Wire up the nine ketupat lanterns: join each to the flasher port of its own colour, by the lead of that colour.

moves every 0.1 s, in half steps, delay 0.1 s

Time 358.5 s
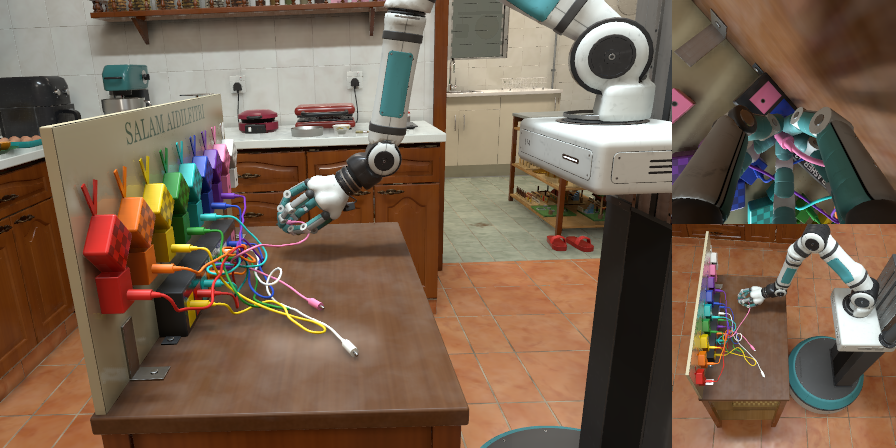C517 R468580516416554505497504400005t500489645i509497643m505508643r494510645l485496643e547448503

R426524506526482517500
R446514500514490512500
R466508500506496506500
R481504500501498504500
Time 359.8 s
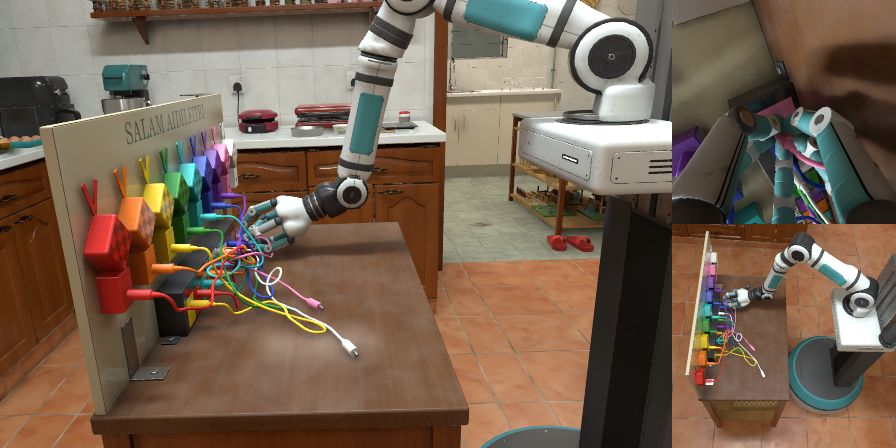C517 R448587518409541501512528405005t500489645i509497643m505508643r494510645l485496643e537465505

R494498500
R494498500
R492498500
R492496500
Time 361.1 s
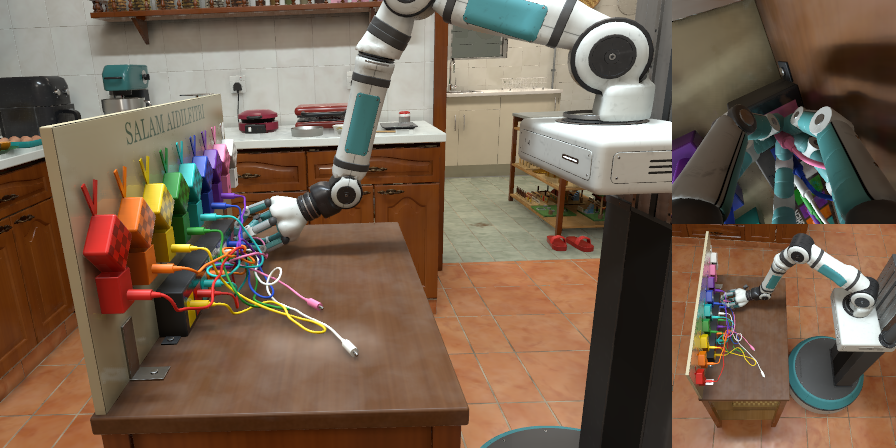C517 R445587518409541501512528405006t500488645i509497643m506508643r493510645l485495643e537466505

R511496501501500510500t500489503i513496504m508511504r492509502l493497504
R516498499502498512500t500495501i507498502m507508503r495506502l495498502
R516498499499498511500t500499500i502499500m505506501r499502500l498499500
R510498499500500506500i499500500m504504501
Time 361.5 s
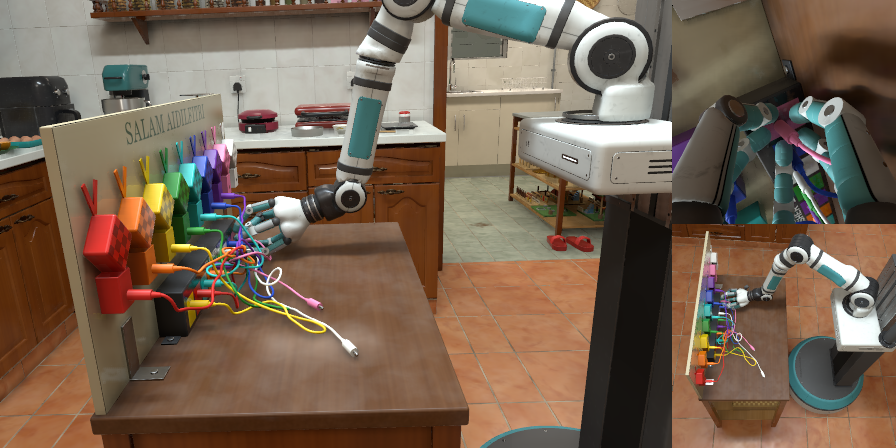C517 R447586518406535501510530405029t500477647i522493647m513518647r486518647l479493647e537468506

Rt500501500r501499500
Rm502502501
Rm502501501
Rm501500500
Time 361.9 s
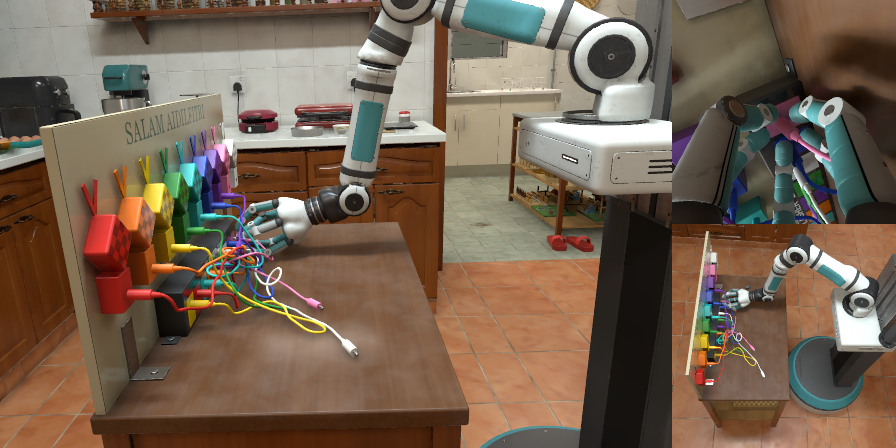C517 R448586518406533501510530405029t500478647i521493647m514520647r487518647l479493647e536469506

Rm501499500
Rt500501500i499501500m500499500r501499500l501500500
R504498499t500505500i495502500m497496500r503496500l504501500
Rt500505500m497495500r503495500l505502500
R504496501t500505500i494502500m497495500r503495500l505502500
R502496501t500506500i494502500m497495500r504495500l505502500
Rt500505500i494502500m497495500r504495500l505502500
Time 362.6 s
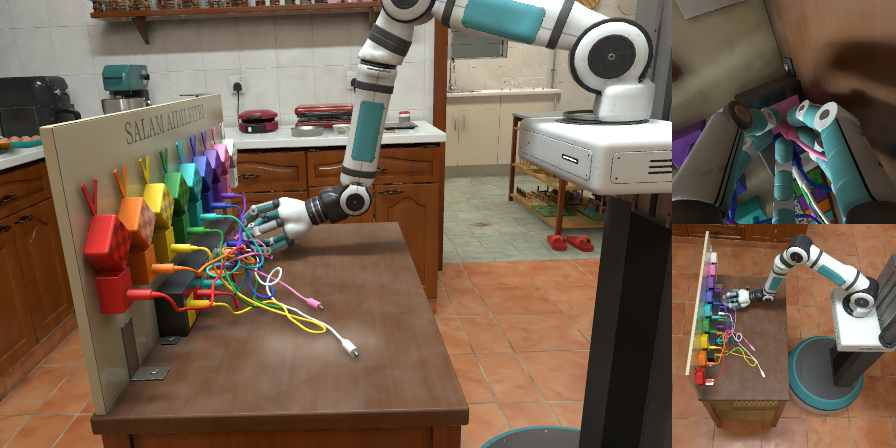C517 R448586518406533501510530405019t500483647i517495647m511515647r490514647l483494647e537468506

R498496501t500506500i498501499m500499499r504495499l505502500
Rt500506500r504494499l505502500
R498496501t500501500r501499499l506502500
Rt500500499l506502499
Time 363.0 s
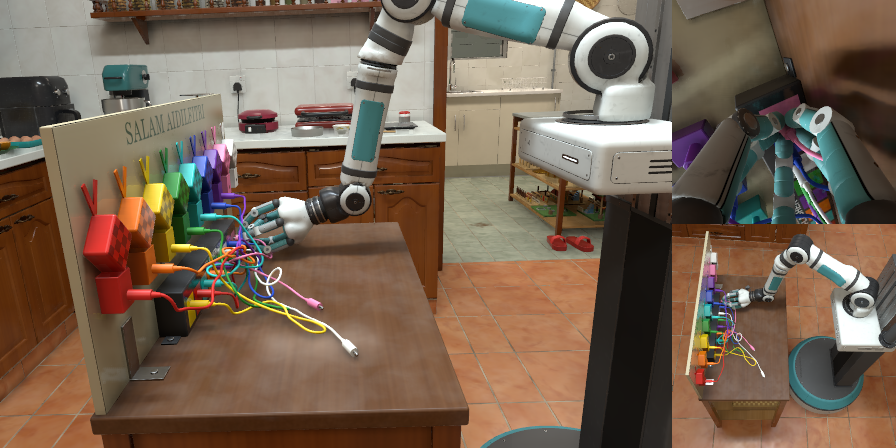C517 R448586518406533501510530405011t500489648i515495648m510514647r493510648l487496647e537468506

Rl508502501
Rt500504498i495501498m498496498r503495497l510503499
Rt500518489i476507484m486481485r514479483l524507481
R500500500t500530478i462512467m477468469r523467466l539512459
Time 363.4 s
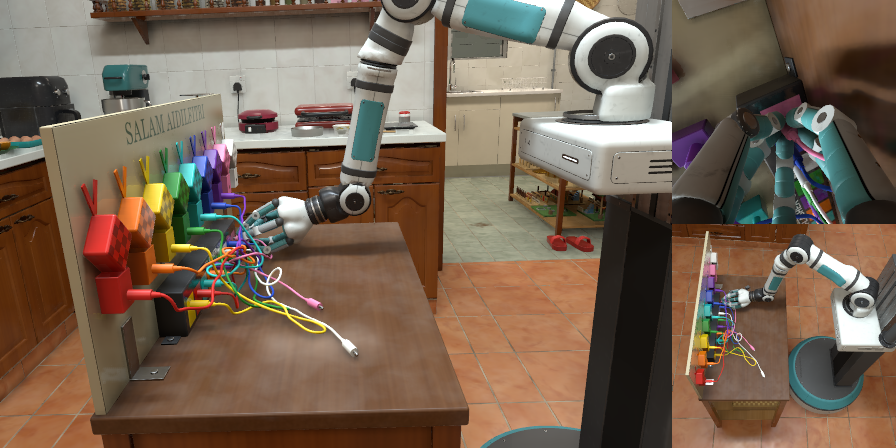C517 R448586518406533501510530405012t500488647i516495648m511515647r493511647l490497651e537468506

R496502499t500534471i456514455m473464457r526463454l544513446
R494502500m475465459r525464455l543513449
R489502499t500532473i459514457r525464456l542512451
R485502500
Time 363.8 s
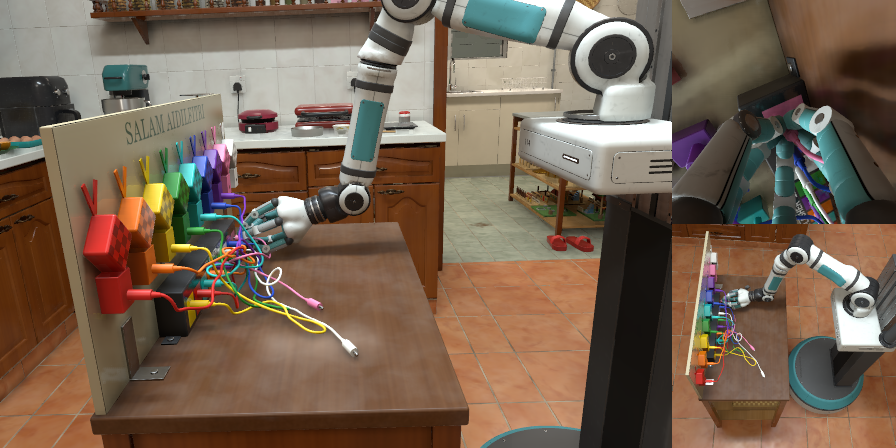C517 R447585518405532501509530405006t500492645i512495646m508513645r495509645l492498647e536468506

R481502500l542512452
R477502501
R475502499
R473504500
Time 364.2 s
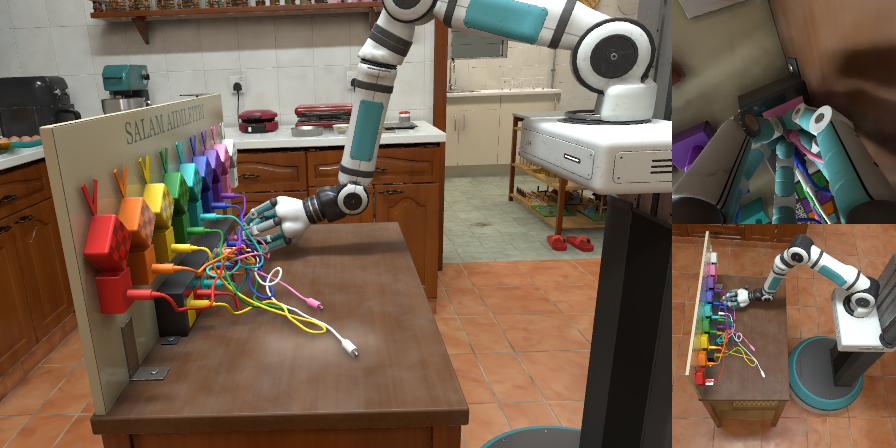C517 R446585518405533501509530405006t500492645i512495646m508513645r495509645l492499647e536469506

R477504499
hold
hold
R490502501t500530475i462516461m476466462r522465460l540511456
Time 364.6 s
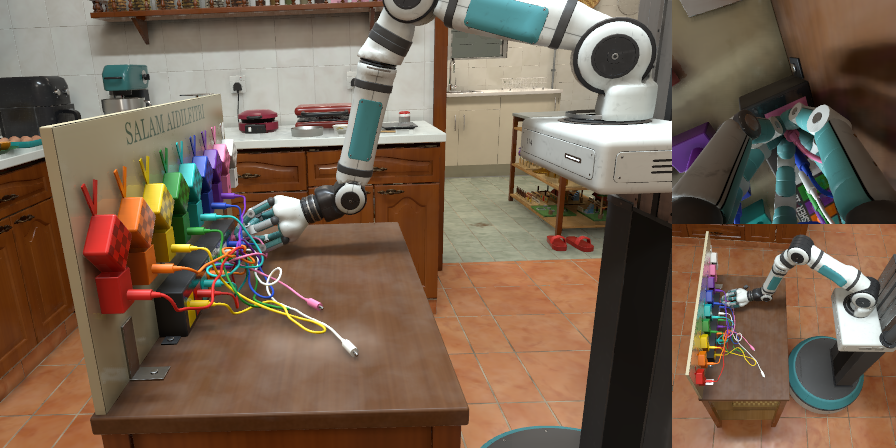C517 R445585518406533501509530405005t500492645i510493645m509513645r496509645l493499647e536469506

R500498500t500517486i474512477m483476478r515476477l527507474
R504496501t500496497i497504495m496494495r499497495l501499493
R506494500t500484501i511500501m505506501r490510501l485494499
R508494500t500483502i513500501m506508501r488512502l485494501
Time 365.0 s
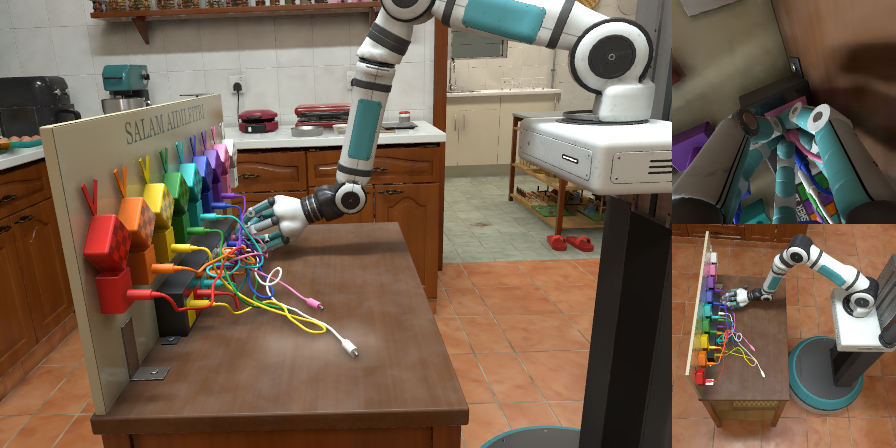C517 R446585518406533501510530405007t500491644i511492645m509512645r496509644l492498646e536468506

Rt500487504i513500502m506509502
R504498501t500496502i507500502m505507502r496505502
Ri502500501
R504500499t500501500i499501500m503504501
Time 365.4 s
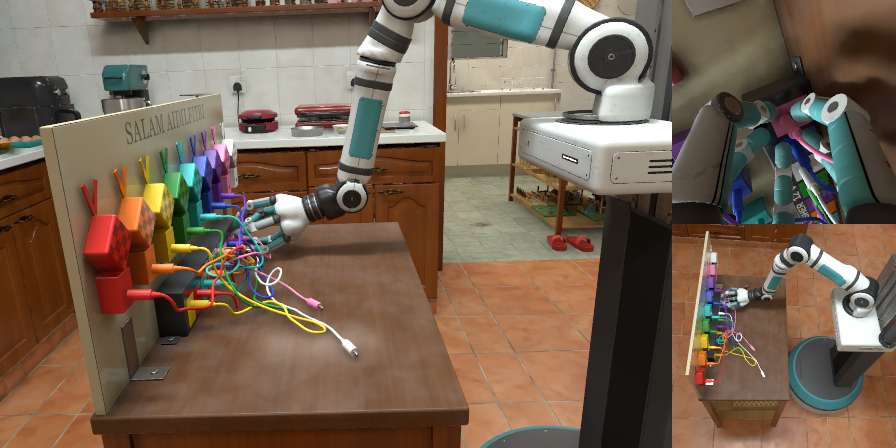C517 R446584518406533501510530405033t500475647i524492647m514520646r485520646l478493646e537467506

R508496500
R515494500m502502500
R525490499497502497500m502501500
R537484497494504494500m502500500
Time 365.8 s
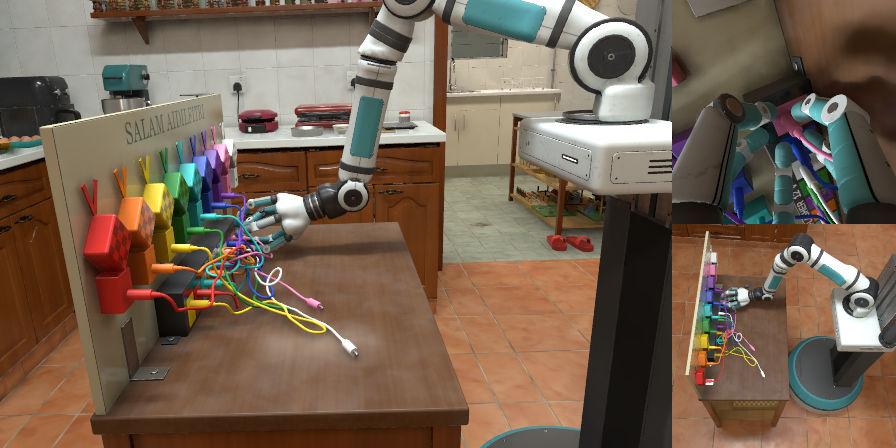C517 R447584518406533501510530405034t500476647i524493647m515522647r485520647l477492647e537467506

R556470498486510490500
R572458497473516487500m500499500
R573444492453528483500m498498500
R564438489438540481500
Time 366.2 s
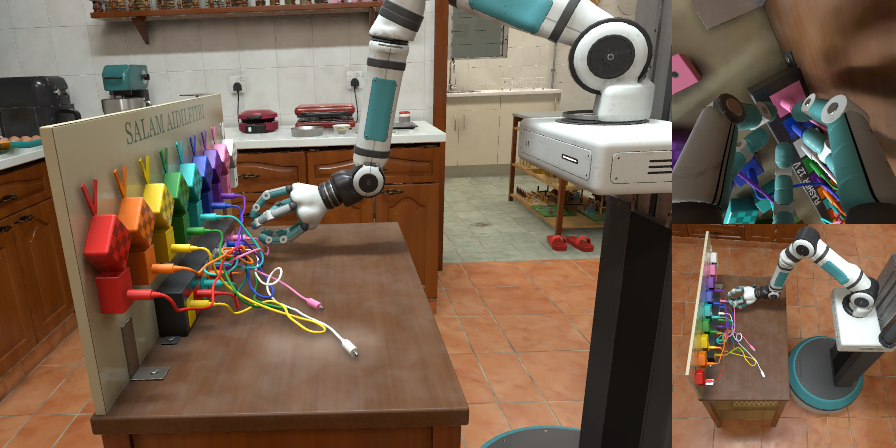C517 R459578518408540503504518402035t500476647i524493647m517522647r485520647l477492647e543455505

R549440483430546482500
R537448476428550484500
R529456470431552486500
R526462463431552487500
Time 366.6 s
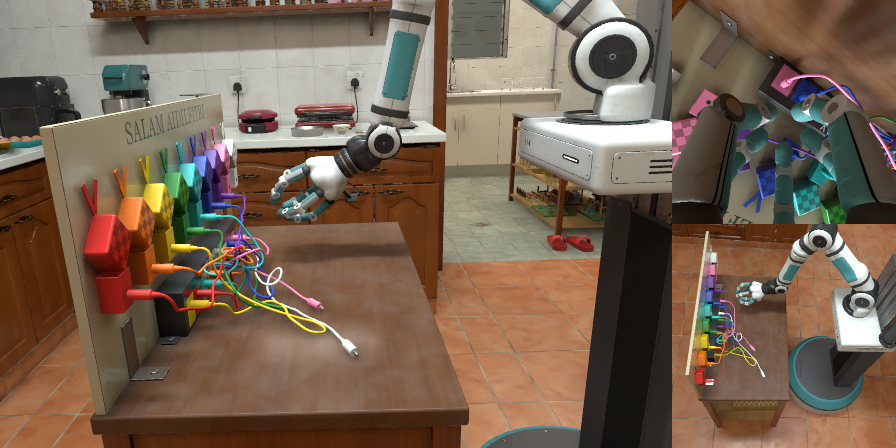C517 R470567514417555509471471409033t500476647i524493647m515520647r486520647l477492647e555437498

R525472457431552487500
R523478451433554485500
R522486443434556482500
R523492439437556484500
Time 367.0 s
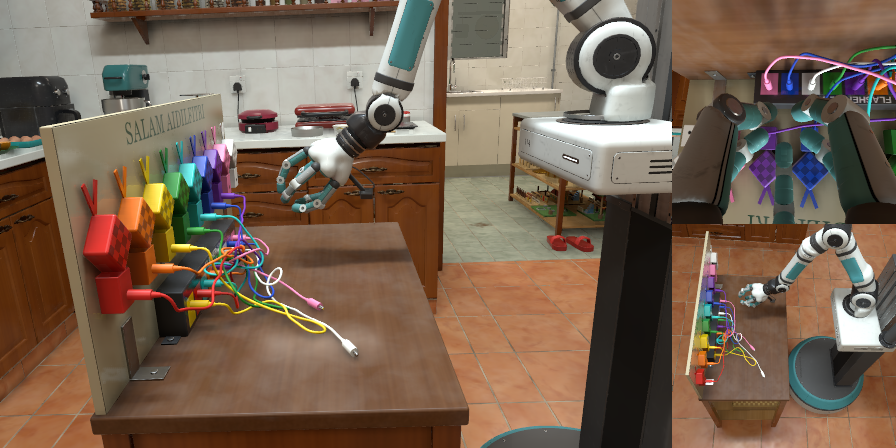C517 R476561505427568509438439452033t500476647i524493647m515520647r486520647l477492647e564427489

R521498437440556483500
R519500438446556481500
R516502443455550482500
R516504449464544484500
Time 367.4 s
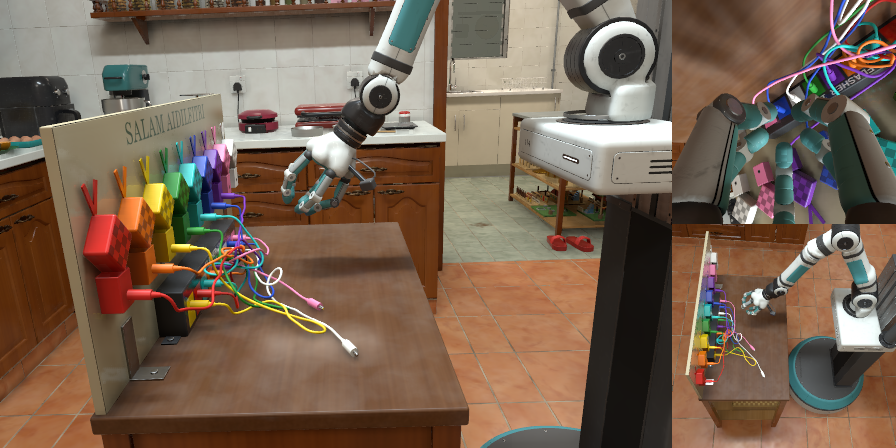C517 R481561491440580505421440511033t500476647i524493647m515520647r486520647l477492647e569423482

R513504454468540485500
R513504454468542485500
R515506452470544484500
R514508450470546484500
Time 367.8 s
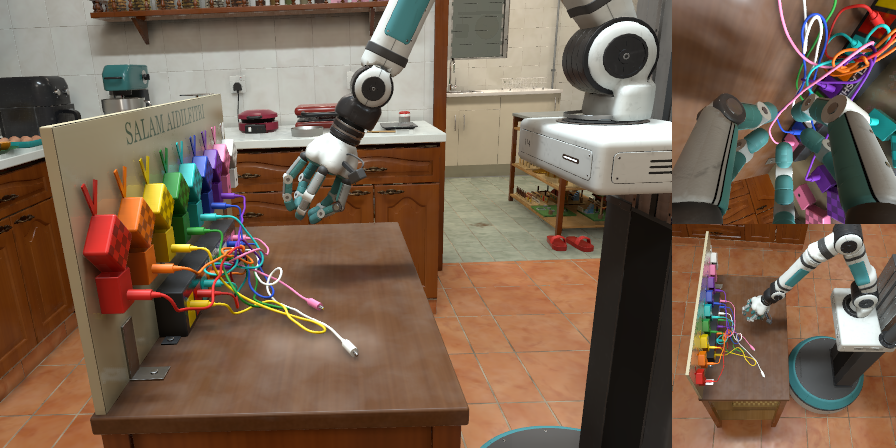C517 R484562481451587501425457550033t500476647i524493647m515520647r486520647l477492647e570422478

R514508450471546482500
R512508450475546480500
R511508453478548482500
R513510454477552480500
